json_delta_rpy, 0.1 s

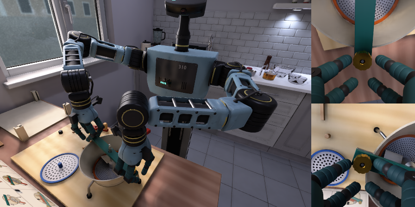R 478 -193 1025, 0 0 -100, -9 100 0, 30, tips 18 -24 131, 19 22 131, -19 10 127, -19 -11 127. L 524 44 1024, 0 0 -100, -97 23 0, 32, tips 19 25 131, 19 -23 131, -19 -15 129, -19 15 129. Base. Camera 751 203 1422, -78 -36 -51, -44 90 4

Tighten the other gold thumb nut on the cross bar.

{"right": {"position": {"x": -2.5, "y": 3.4, "z": 0.1}, "rotation": {"roll": 0.0, "pitch": 0.0, "yaw": 12.7}, "grip": 0.26, "middle": {"middle_x": 0.0, "middle_y": 5.2, "middle_z": 1.5}, "ring": {"ring_x": 0.0, "ring_y": -4.7, "ring_z": 1.5}}, "left": {"position": {"x": -3.8, "y": -1.5, "z": 0.2}, "rotation": {"roll": 0.0, "pitch": 0.0, "yaw": 12.9}, "grip": 0.30, "middle": {"middle_x": 0.0, "middle_y": -1.1, "middle_z": 0.7}, "ring": {"ring_x": 0.0, "ring_y": 1.1, "ring_z": 0.7}}}
